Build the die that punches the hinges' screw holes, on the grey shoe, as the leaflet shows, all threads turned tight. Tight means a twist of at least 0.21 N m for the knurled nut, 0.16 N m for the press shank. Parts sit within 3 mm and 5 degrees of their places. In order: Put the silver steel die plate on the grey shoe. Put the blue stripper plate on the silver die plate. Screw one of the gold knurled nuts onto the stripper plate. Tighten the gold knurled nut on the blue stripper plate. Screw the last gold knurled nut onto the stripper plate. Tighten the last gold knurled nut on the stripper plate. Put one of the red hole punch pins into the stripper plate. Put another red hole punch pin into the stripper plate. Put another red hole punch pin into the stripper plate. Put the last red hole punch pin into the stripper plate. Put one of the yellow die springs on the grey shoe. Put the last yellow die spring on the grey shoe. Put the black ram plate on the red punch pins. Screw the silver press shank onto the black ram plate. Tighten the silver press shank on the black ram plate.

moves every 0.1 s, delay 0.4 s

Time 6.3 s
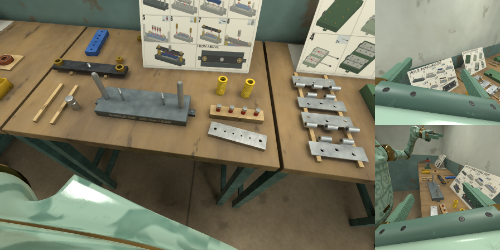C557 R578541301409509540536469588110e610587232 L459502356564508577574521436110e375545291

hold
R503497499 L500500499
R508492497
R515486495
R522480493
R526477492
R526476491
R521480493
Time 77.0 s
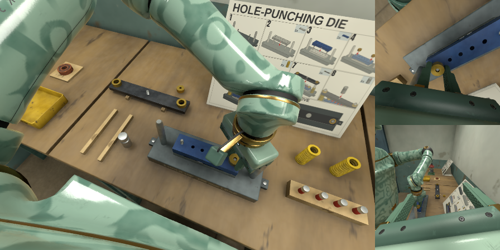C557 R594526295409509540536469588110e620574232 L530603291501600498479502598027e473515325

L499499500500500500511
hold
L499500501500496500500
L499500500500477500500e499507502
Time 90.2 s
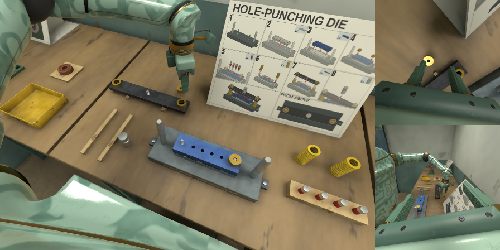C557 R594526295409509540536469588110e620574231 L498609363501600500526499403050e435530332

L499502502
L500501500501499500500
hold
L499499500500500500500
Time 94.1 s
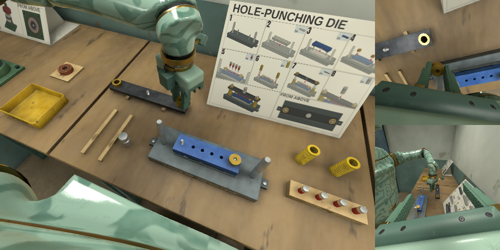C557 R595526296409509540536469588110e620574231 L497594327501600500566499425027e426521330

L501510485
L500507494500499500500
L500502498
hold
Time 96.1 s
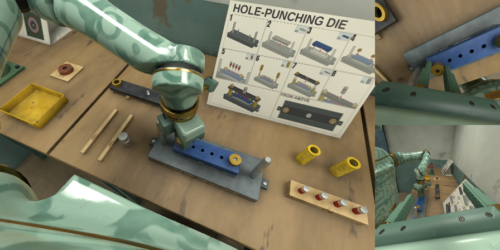C557 R594526295409509540536469588110e620574232 L498602304501600499531499405027e434523332

L499500500500551500500
L499500500500551500500e506488498
L500500500500551500500
L500500500500550500500
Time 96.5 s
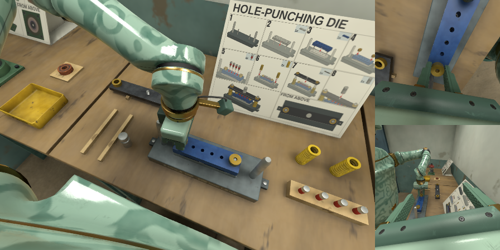C557 R594526295409509540536469588110e620574232 L498602304501600499464499407027e436519331

L500500500500550500500
L500500500500551500500
L500500500500551499500
L500500500500551499500
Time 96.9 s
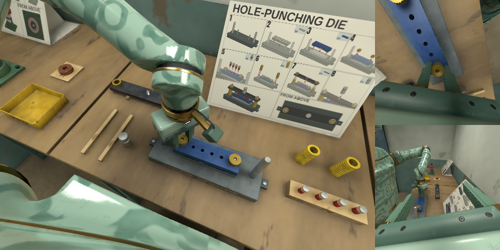C557 R595526296409509540536469588110e620574232 L498602304501600499409500459027e438515330

L500500500500550500500e507489496
L500500500500550500500
L500500500500551499500
L500500500500551499500
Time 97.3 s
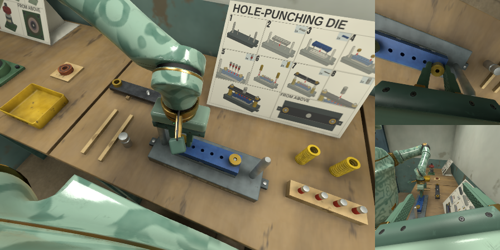C557 R595526296409509540536469588110e620574232 L498602304501600499411501545027e440510329

L500500500500547500500
L500500500500529500500
hold
hold
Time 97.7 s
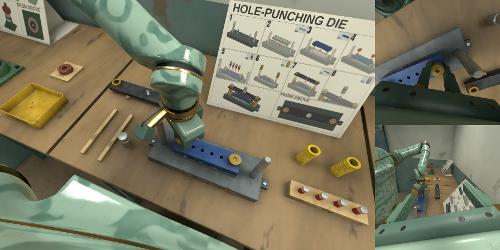C557 R594526295409509540536469588110e620574232 L498602304501600499468501595027e442505327

hold
L500500499500500500511
L500501499
hold
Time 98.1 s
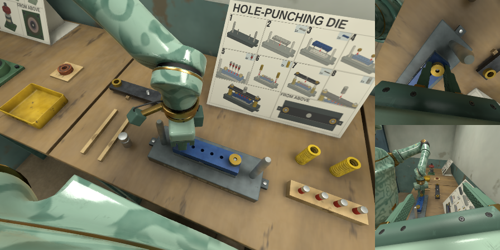C557 R594526295409509540536469588110e620574232 L498602304501600499493501600027e443504326

L499500500
L499499500500488500500
L500499500500466500500
L500500500500451500500
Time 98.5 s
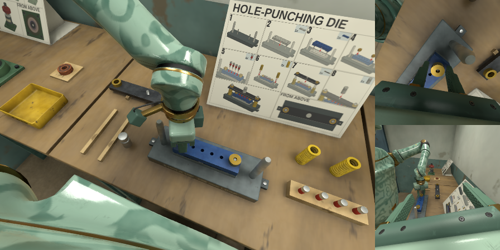C557 R594526295409509540536469588110e620574231 L498602304501600499493501600038e443504326

L500500500500447500500
L500500499500447500500e495506503
L500500499500447500500
L500500499500447500500
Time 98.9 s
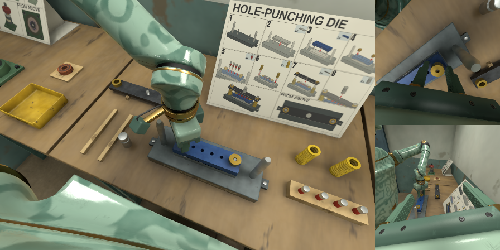C557 R594526295409509540536469588110e620574232 L498602304501600499460501591038e442506327

L499499500500447500500
L500499500500447500500
L500500500500446500500
L500500500500446500500
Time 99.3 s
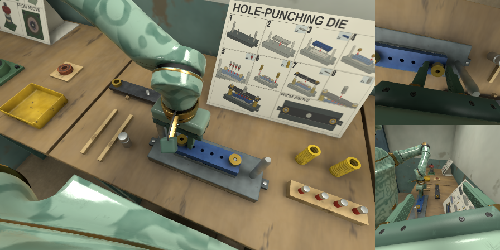C557 R594526295409509540536469588110e620574232 L498602304501600499406501533038e440509328

L500500499500447500500e497508502
L499500499500447500500
L500499500500447500500
L500500500500447500500
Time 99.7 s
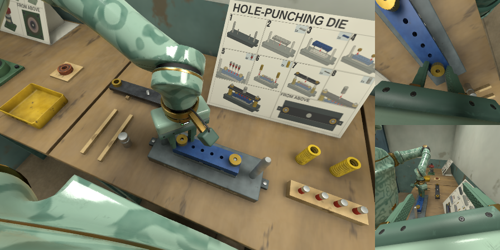C557 R594526295409509540536469588110e620574232 L498602304501600499417500444038e437515330

L500500499500447500500
L500500499500447500500
L500500500500446500500
L500500500500446500500e497510501
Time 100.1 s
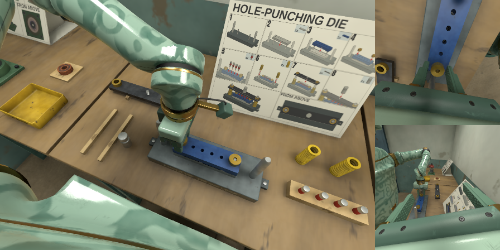C557 R594526295409509540536469588110e620574232 L498602304501600499484499401038e435520331

L500499500500447500500
L499499499500447501500
L499500499500447501500
L500500500500447500500
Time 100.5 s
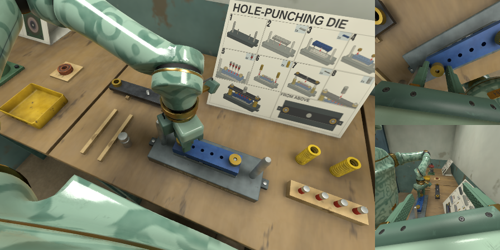C557 R594526295409509540536469588110e620574231 L498603304502600499562498422038e433526332

L500500500500447500500
L500500499500447500500e499512500
L500500499500446500500
L500499500500446500500
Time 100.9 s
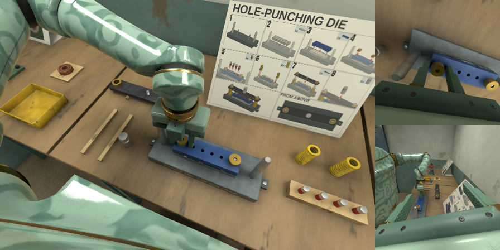C557 R594526296409509540536469588110e620574231 L498603304501600499600499492038e432532332

L500499500500447500500
L500500499500460500500
L500500499500481500500
L500500500
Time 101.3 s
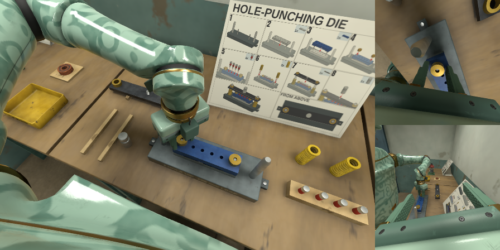C557 R594526295409509540536469588110e620574231 L498602304501600499573500568038e431538332

hold
L499500500500500500482
hold
hold
